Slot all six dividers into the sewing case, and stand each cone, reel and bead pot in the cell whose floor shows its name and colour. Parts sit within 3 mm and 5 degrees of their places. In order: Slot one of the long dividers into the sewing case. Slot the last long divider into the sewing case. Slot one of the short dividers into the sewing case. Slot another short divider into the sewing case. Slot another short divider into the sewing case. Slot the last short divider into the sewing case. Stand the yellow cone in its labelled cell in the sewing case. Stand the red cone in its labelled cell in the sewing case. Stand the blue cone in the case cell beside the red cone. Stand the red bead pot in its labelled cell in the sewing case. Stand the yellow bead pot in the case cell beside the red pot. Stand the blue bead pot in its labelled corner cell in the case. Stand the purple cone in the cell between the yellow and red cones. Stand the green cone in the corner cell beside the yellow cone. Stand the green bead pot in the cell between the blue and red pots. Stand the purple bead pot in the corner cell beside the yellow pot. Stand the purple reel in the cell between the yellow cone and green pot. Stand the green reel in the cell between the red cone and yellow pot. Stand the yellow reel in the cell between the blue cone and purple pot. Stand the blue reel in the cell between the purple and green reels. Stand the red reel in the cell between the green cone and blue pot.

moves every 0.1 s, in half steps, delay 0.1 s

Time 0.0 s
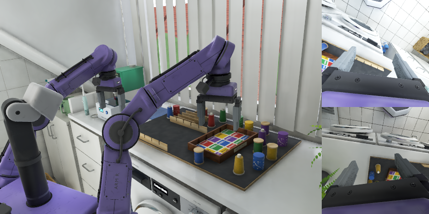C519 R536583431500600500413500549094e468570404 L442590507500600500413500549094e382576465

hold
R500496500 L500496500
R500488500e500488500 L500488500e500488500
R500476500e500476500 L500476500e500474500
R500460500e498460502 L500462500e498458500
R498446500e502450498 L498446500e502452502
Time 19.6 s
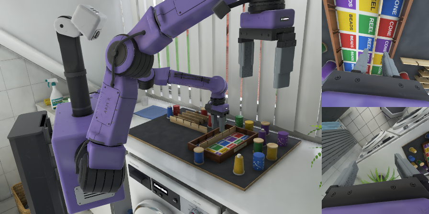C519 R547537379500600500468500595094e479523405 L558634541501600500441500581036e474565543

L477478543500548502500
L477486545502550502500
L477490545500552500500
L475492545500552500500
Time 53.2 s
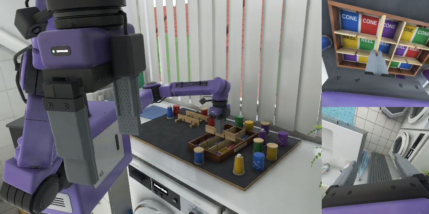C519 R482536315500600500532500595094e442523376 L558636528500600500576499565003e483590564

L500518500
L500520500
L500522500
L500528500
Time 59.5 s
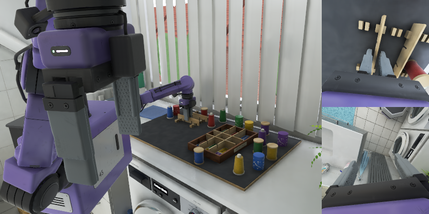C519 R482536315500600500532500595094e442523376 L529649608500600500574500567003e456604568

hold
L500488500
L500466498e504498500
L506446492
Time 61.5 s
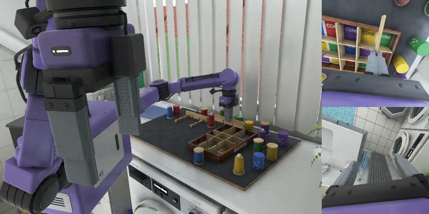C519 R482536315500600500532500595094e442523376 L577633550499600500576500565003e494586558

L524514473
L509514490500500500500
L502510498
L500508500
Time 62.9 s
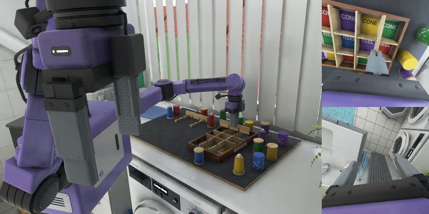C519 R482536315500600500532500595094e442523376 L580638547499600500576500565003e497586556

L500528500
L500534500
L500534500
L500532500
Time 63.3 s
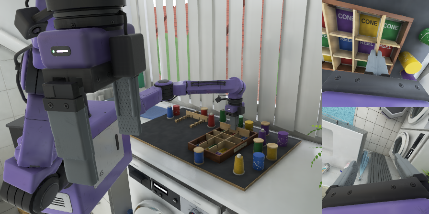C519 R482536315500600500532500595094e442523376 L580643547499600500576500565003e497587556

L500526500
L500516500500500498500
L500508500
hold
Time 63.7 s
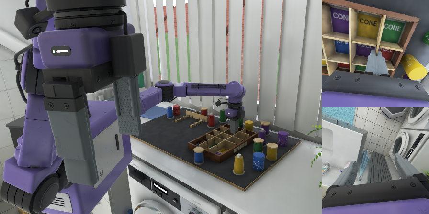C519 R482536315500600500532500595094e442523376 L580647547500600500576500565003e497588556

hold
hold
L500500500500500500517
hold
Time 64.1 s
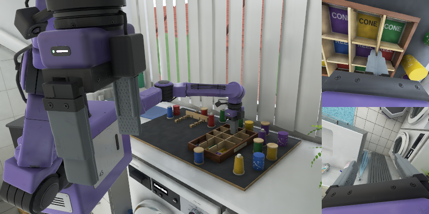C519 R482536315500600500532500595094e442523376 L580647547500600500576500565014e496588556

hold
hold
L498496500
L498474500
L498448502
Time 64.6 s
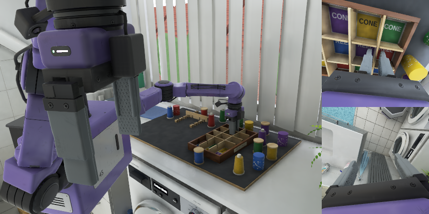C519 R482536315500600500532500595094e442523376 L580646547500600500576500565020e496588556

L495422514502500502500
L486408531
L474410559506500504500
L463424586508500506500
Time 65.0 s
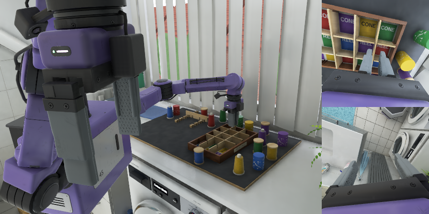C519 R482536315500600500532500595094e442523376 L578633551499600501576500565020e495586557

L453444611510498509500
L446462629509498511500
L442478639511498511500
L437490644511498511500
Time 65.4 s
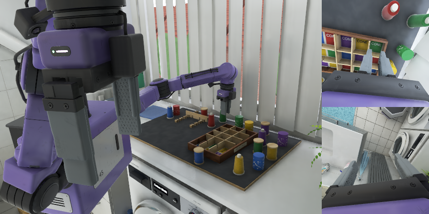C519 R482536315500600500532500595094e442523376 L571625570495600506576500565020e491586560

L437498646511498511500
L437502646511498511500
L437510640511498511500
L442516629511498509500
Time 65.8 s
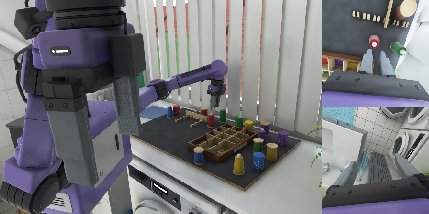C519 R482536315500600500532500595094e442523376 L561625592489599511575500566020e488587561

L456520600510498507500
L470522566508500504500
L484522537
L493520516
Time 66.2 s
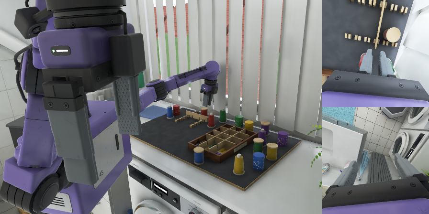C519 R482536315500600500532500595094e442523376 L555629605486598515575500567020e487587562

L498516506
L500512502
hold
hold
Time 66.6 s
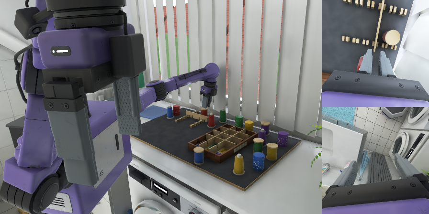C519 R482536315500600500532500595094e442523376 L555631606486598516575500566020e487588562

hold
hold
L494522506
L487546513
L481566521500498500500
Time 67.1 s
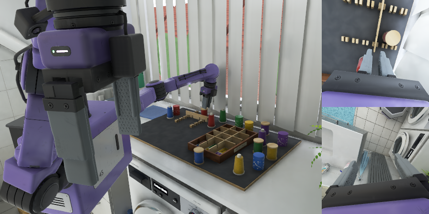C519 R482536315500600500532500595094e442523376 L554634607486598516575500566020e486589562

L481572523
L483570517
L489562509
L496546502
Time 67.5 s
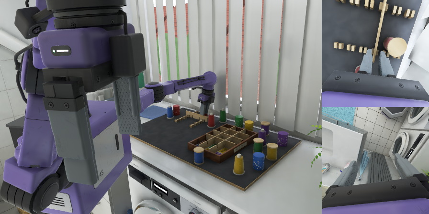C519 R482536315500600500532500595094e442523376 L551645610486598516574500567020e484591563

L500530500
L500516500
L500508500
hold
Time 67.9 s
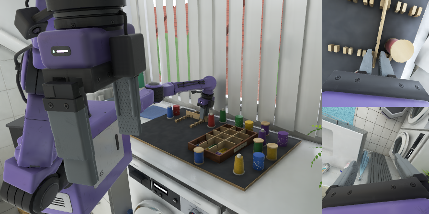C519 R482536315500600500532500595094e442523376 L551649610486598516574500567020e484591563

hold
hold
L500500500500500500480
hold
hold
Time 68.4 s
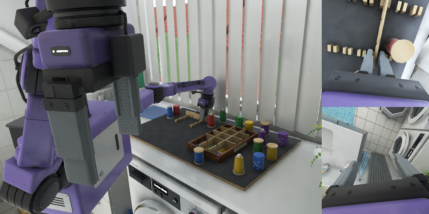C519 R482536315500600500532500595094e442523376 L551649610486598516574500567004e484591563

hold
L500494500
L500474500
L500446498
L500414492
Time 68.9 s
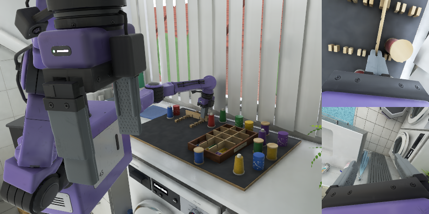C519 R482536315500600500532500595094e442523376 L552646610486598516574500567003e484591563

L499396482
L501396458
L502406430
L504426398500502502500
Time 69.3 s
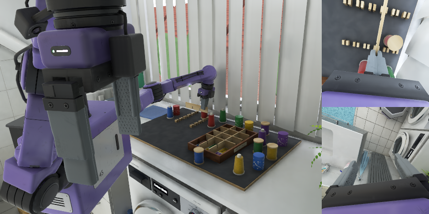C519 R482536315500600500532500595094e442523376 L552630604487598516574499567003e482590564

L505442376
L504458362500502502500
L505470354
L505480350
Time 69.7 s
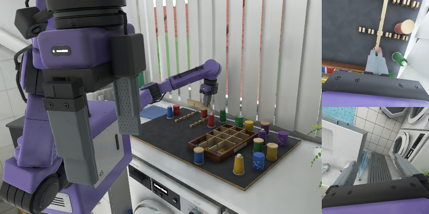C519 R482536315500600500532500595094e442523376 L553622584487598517575499566003e480591565

L505488346
L505494346498502502500
L505498344
L505502344
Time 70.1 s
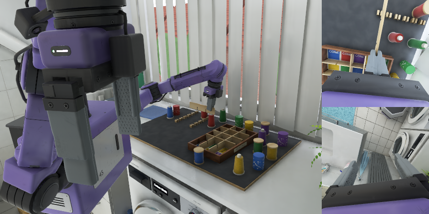C519 R482536315500600500532500595094e442523376 L554620560487598517575499566003e482590564

L505506344
L505510346
L505514346
L505522348498502502500e558484469
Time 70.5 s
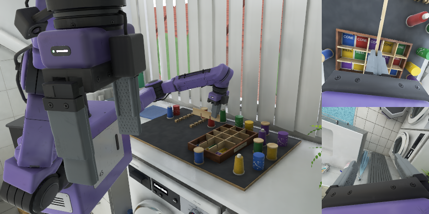C519 R482536315500600500532500595094e442523376 L555621536487598517576499566003e488587561

L505530350e560490464
L504544366
L503552386
L501554420
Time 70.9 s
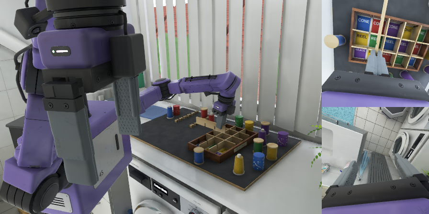C519 R482536315500600500532500595094e442523376 L556627515486598517576499565003e497585556

L499550450
L499540476
L499530490
L498520496
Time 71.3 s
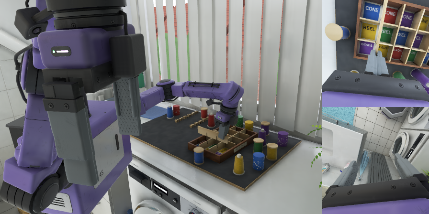C519 R482536315500600500532500595094e442523376 L556634509486598516576500565003e500586554

L500512498
hold
L500504500
hold
